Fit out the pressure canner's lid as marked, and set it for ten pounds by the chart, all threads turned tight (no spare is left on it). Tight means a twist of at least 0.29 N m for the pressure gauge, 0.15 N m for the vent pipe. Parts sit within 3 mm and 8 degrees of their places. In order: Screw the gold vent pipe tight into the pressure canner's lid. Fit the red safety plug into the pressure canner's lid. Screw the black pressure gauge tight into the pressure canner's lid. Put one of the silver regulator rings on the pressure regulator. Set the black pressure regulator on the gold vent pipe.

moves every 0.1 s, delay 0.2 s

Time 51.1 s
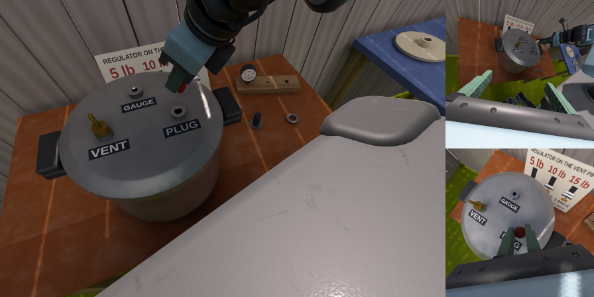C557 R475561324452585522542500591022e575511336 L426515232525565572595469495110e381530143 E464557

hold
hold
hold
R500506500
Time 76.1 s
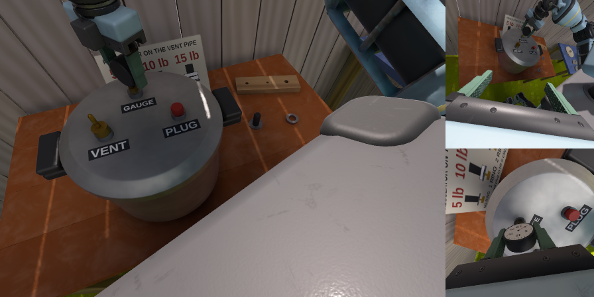C557 R451569338499600500579500438055e528513335 L426515232525565572595469495110e381530143 E464557

R499501501499556500500
R499500501499555500500e499490496
R499500501498555500500
R498500501498556500500
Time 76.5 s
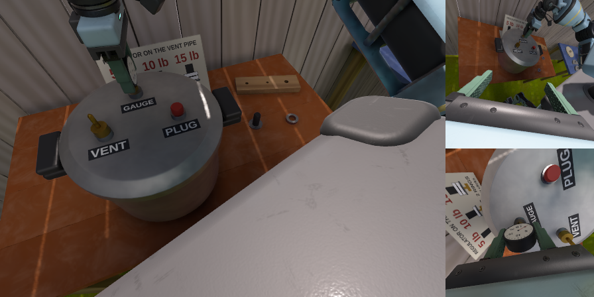C557 R451569337499600501507501400055e528511334 L426515232525565572595469495110e381530143 E464557

R498500502498556500500
R498500502498555501500
R499500502498555501500e499491496
R499500503498556501500
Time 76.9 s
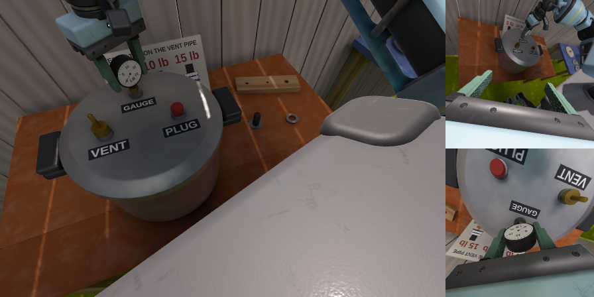C557 R451569337500600502431501428055e528507332 L426515232525565572595469495110e381530143 E464557

R499500503499556501500
R499500503499556502500
R499500503499556502500
R500500503499556502500e500488494
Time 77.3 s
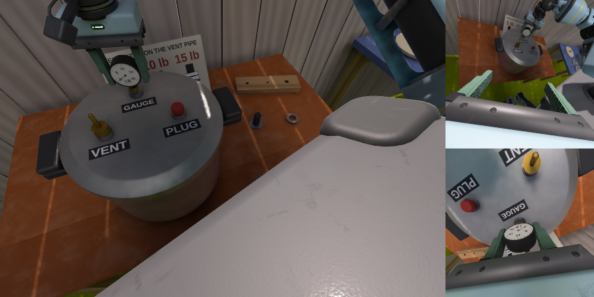C557 R451569337501600501400501502055e527502330 L426515232525565572595469495110e381530143 E464557

R500500503499555502500
R500500503500550501500
R501500502500541501500
R501500502500526501500
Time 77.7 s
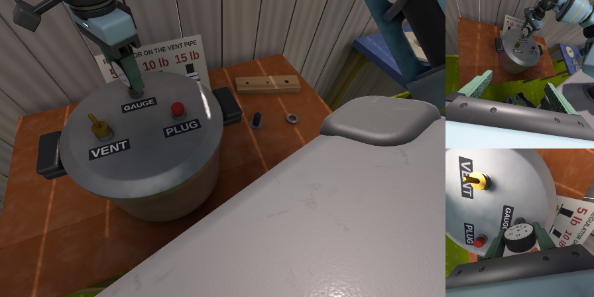C557 R451569337502600500435501576055e525498327 L426515232525565572595469495110e381530143 E464557

R501500502500511501500
hold
hold
R501500502500500501515
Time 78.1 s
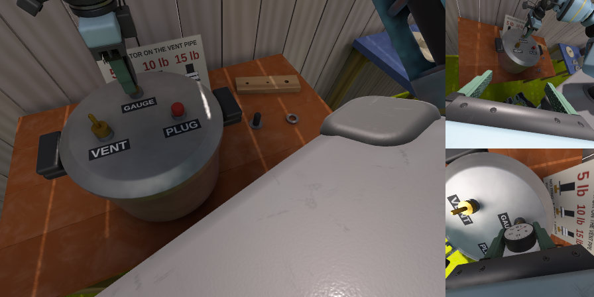C557 R451569337502600500471501596055e525496326 L426515232525565572595468495110e381530143 E464557

hold
hold
hold
R499500499500495501500
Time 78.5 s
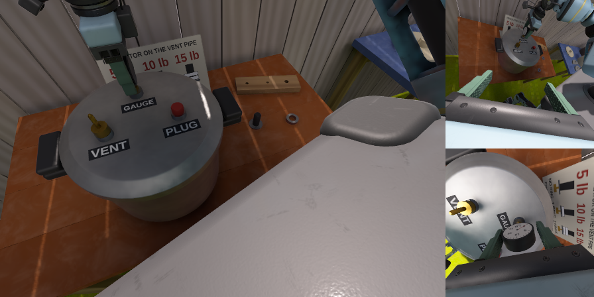C557 R451569338501600500471500596070e525496326 L426515232525565572595469495110e381530143 E464557

R500500500500480501500
R501500500501464500500
R500500500501453500500
R500500500500448500500
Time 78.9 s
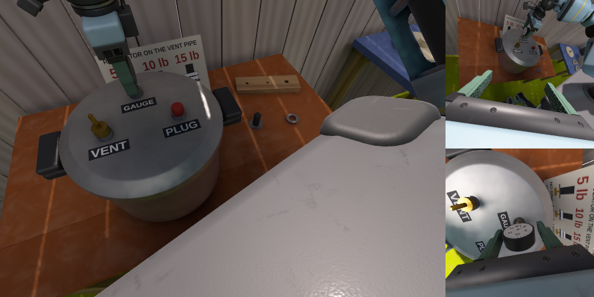C557 R451569338500600500459500591070e526497327 L426515232525565572595469495110e381530143 E464557

R500500500500446500500
R500500501501445500500e502507504
R500500500501445500500
R500500500500445500500
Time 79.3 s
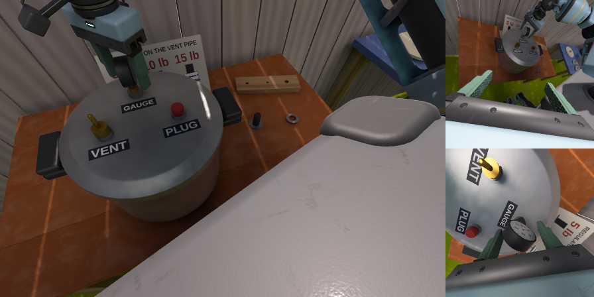C557 R451569338500600500407500538070e527501330 L426515232525565572595469495110e381530143 E464557

R500500500500445500500
R500500500500445500500
R500500500500444501500e502507504
R500500500501444501500
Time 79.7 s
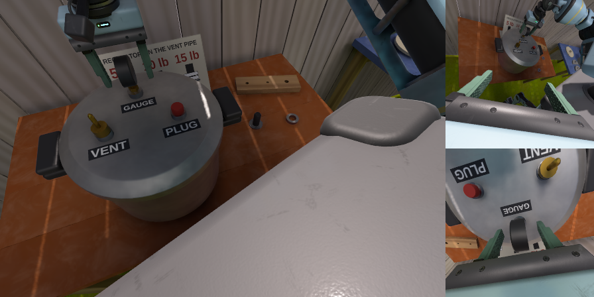C557 R451568338500600500410500457070e528505332 L426515232525565572595469495110e381530143 E464557

R500500500501445500500
R500501500500447500500
R500501500500451500500
R500500500500459500500
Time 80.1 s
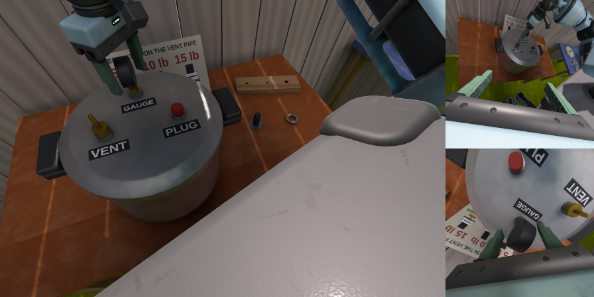C557 R451569338500600500472500404070e528509333 L426515232525565572595469495110e381530143 E464557

R500500500500477500500
R500500500500493500500
hold
R500500500500500500460
